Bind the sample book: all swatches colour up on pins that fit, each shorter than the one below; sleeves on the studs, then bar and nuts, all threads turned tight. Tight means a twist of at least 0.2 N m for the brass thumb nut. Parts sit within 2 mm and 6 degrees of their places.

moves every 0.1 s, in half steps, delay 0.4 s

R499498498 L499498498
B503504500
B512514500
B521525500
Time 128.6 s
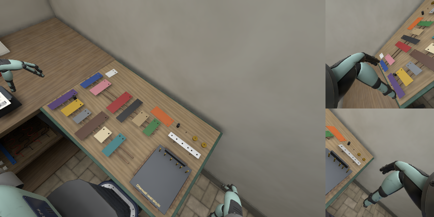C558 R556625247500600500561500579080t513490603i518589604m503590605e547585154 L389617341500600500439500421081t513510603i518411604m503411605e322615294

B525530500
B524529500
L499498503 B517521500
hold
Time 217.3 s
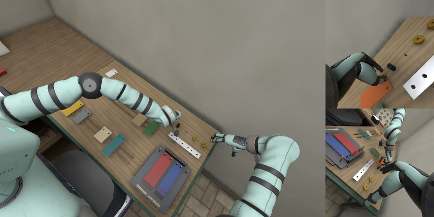C558 R580644295500600500421500561080t513490603i518589604m503590605e553612229 L536675336500600500433500426006t513473604i513448605m505463563e451601330

L496512500
L489506504
L482498509
L479496513
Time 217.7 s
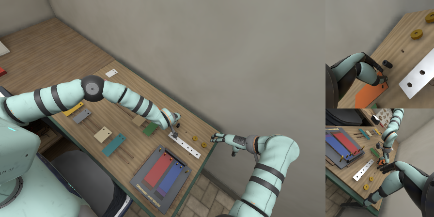C558 R580644295500600500421500561080t513490603i518589604m503590605e553612229 L536680336500600500433500426006t513474604i513448605m505463563e452605330

L479498517
L480498515
L481494512
L488482507e497486503
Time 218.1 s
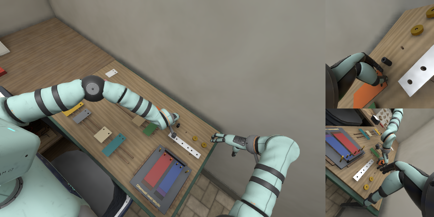C558 R580644295500600500421500561080t513490603i518589604m503590605e553612229 L534682337500600500433500426006t513474604i513448605m505463563e451606331

L494468502
L497462499
L497464499
L497478499
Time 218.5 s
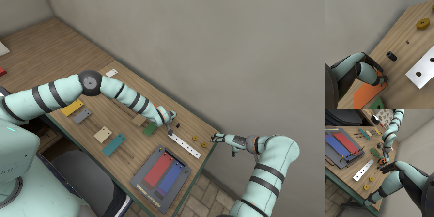C558 R580644295500600500421500561080t513490603i518589604m503590605e553612229 L531682340500600500433500426006t513474604i513448605m505463563e449604335

hold
hold
hold
Lt500501501i500498501
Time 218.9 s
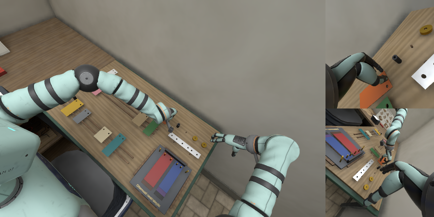C558 R580644295500600500421500561080t513490603i518589604m503590605e553612229 L531676341500600500433500426006t513474604i513448605m505463563e448598335

Lt499509502i499490502
Lt500521502i499479502
Lt500531499i499470499
Lt501527498i500476498
Lt500518497i501482496
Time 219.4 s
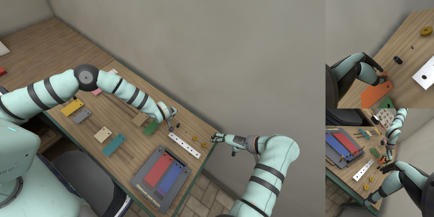C558 R580644295500600500421500561080t513490603i518589604m503590605e553612229 L531675341500600500433500426007t513474605i513446606m505463563e448598335

Lt500510498
Li501496499
hold
hold
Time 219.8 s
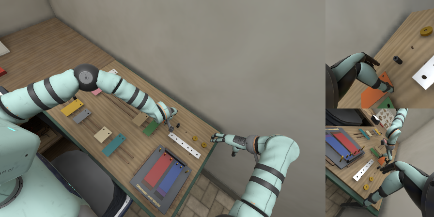C558 R580644295500600500421500561080t513490603i518589604m503590605e553612229 L531675341500600500433500426051t513503605i512417606m505463563e448598335

L488496507t500492501i500506501
L477498518498500501500t500489497i500512496
L464500529t500487493i500511495
L455502538t500494494
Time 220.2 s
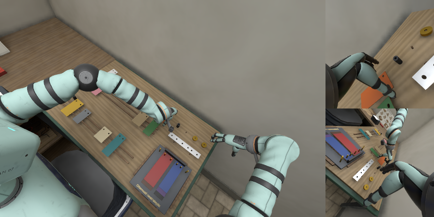C558 R580644295500600500421500561080t513490603i518589604m503590605e553612229 L531675341500600500433500426060t512510603i513412604m505463563e448598335

L452502541499502503500t500497494i500502494
L455502538497502503500t500498499i500503499m500500499
L464502529t500494499i500507499m500500498e479494522
L476500520t500499499i500500499m500501500
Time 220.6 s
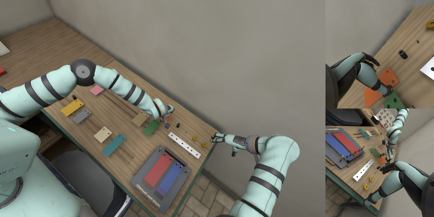C558 R580644295500600500421500561080t513490603i518589604m503590605e553612229 L525676345500600499433499426041t513498600i513424601m505463563e445596339

L487498510m500500501
Lm500500501
L496496500
hold
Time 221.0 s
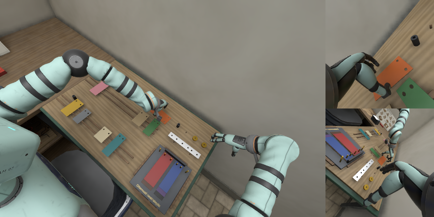C558 R580644295500600500421500561080t513490603i518589604m503590605e553612229 L517677353499600498432498426035t513494597i513429598m505463561e438594346

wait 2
L497512499
L497524499
L496526500
L496522500500502500500
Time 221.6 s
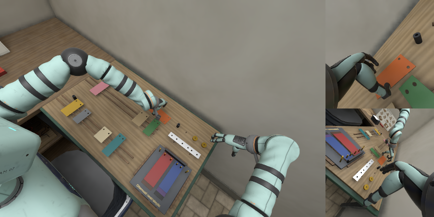C558 R580644295500600500421500561080t513490603i518589604m503590605e553612229 L516677354498600498433498426038t513495596i513426597m505463562e437593347

L496516500
L497510499500500500500
L497504499
L497500499t500498497i500503497
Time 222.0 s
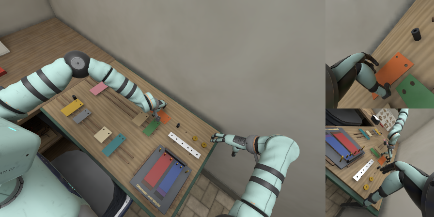C558 R580644295500600500421500561080t513490603i518589604m503590605e553612229 L516681354498600498433497426038t513495596i513426597m505463562e438597347

L497502499t500496495i500505495
Lt500496495i500505495
L496500500t500496497i500504497
Lt500501501i499500500
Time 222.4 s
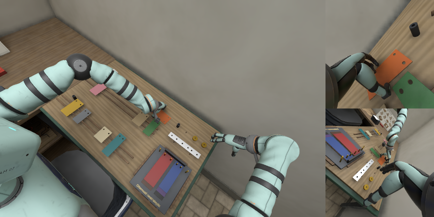C558 R580644295500600500421500561080t513490603i518589604m503590605e553612229 L516684354498600498432497427038t513495596i513426597m505463562e439599347

Lt500497500i500503500m500500499
Lt500495500i501505500m500500497
Lt500493498i501506499
Lt500492498i501507499m500500497
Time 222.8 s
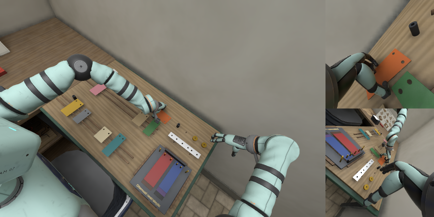C558 R580644295500600500421500561080t513490603i518589604m503590605e553612229 L516685354498600498432497427032t513492592i513430592m505463562e439599347

Lm500500497
Lt500493499
L497496499m500500497
L497492499
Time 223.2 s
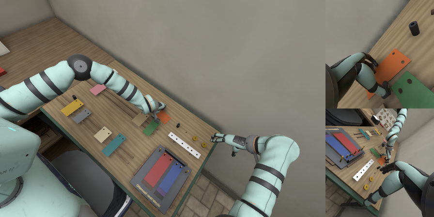C558 R580644295500600500421500561080t513490603i518589604m503590605e553612229 L516685354498600498432497427032t513491592i513430592m505463560e439599347

L497486499
L497474499m500500498
L496462500
L488444503500496500500
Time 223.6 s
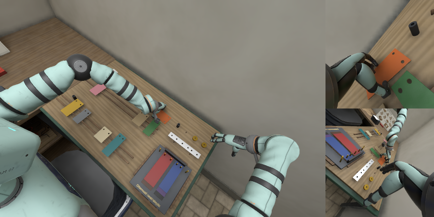C558 R580644295500600500421500561080t513490603i518589604m503590605e553612229 L516685354498600498432497427032t513491592i513430592m505463557e439599347

L478430509500492500500m500499498
L452438519500480500500e473446507
Re499500509 L423456533498466501500e461444511
L405478543498458501500e457456515
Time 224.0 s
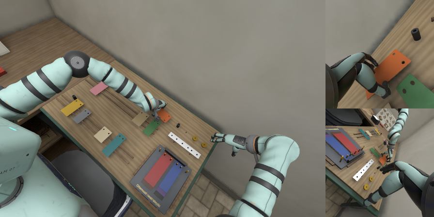C558 R580644295500600500421500561080t513490603i518589604m503590605e553612229 L516679354498600498432497426032t513491592i513430592m505463555e438596347

L399494545501456502500e458466515
L398500547501456502500
L400500547501454502500
L398500546499454503500
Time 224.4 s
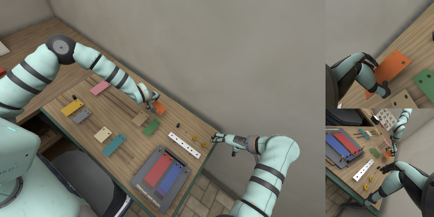C558 R580644295500600500421500561080t513490603i518589604m503590605e553612229 L504668359499600497447497415033t513491592i513430592m505462553e430584349

L398500546499454503500e448496525
L398500546501456502500e444500527
L398502546501456502500e444508527
L398500547501454502500e441510526
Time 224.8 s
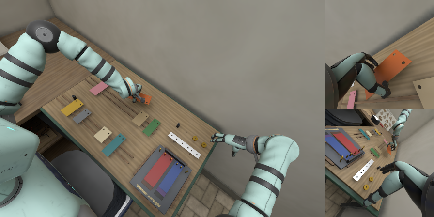C558 R580644295500600500421500561080t513490603i518589604m503590605e553612229 L483668370500600497478497402033t513491592i513430592m505462553e420577353

L397502548501454502500e435516526
L398502546501454502500e434516522
L398502546501454502500e438514517
L398502546499456503500e434516514
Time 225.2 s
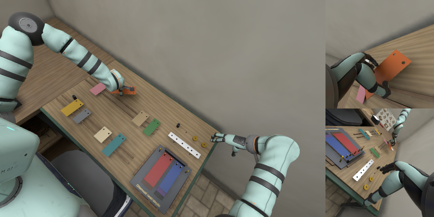C558 R580644295500600500421500561080t513490603i518589604m503590605e553612229 L461668379501600497511497401033t513491592i513430592m505462553e407575358

L398500546500456500500e437518510
L399502545500456500500e437522508
L405502543501458502500e445526507
L421510534501464502500
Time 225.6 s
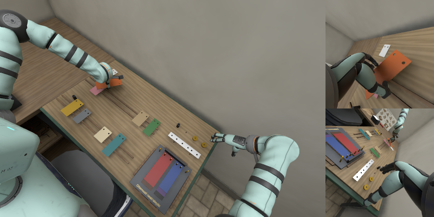C558 R580644295500600500421500561080t513490603i518589604m503590605e553612229 L440669390502600498544497410033t513491592i513430592m505462553e392578363

L441516524501472502500
L461518516501484502500
L478520509501490502500
L486520503500494500500
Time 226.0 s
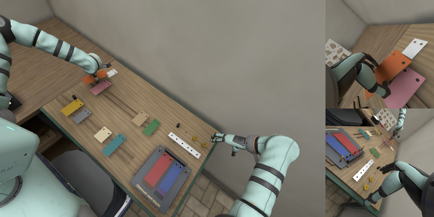C558 R580643295500600500421500561080t513490603i518589604m503590605e553612229 L419670399503600498570497429033t513491592i513430592m505462553e377582364

L490522502500496500500
L492522501
L494522500
L497522499
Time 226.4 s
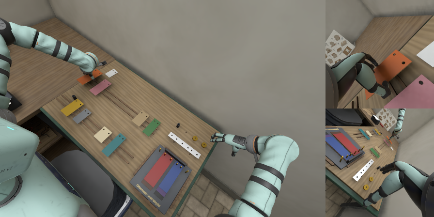C558 R580644295500600500421500561080t513490603i518589604m503590605e553612229 L411675403502600498578497438033t513491592i513430592m505462553e374585365

L499520498t500495499i500506499
L499510498t500498500i500502500
Lt500501501i500499501e497512503
Lt501502502i500498502
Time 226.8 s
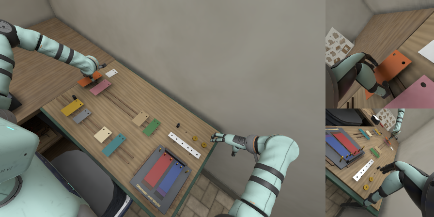C558 R580644295500600500421500561080t513490603i518589604m503590605e553612229 L410680403502600498579497439033t513491592i513430592m505462553e375588366

Lt500503503i500497503
Lt500506506i500494507m500501503
Lt499505506i500494507m500501506
Li500496505m500502506
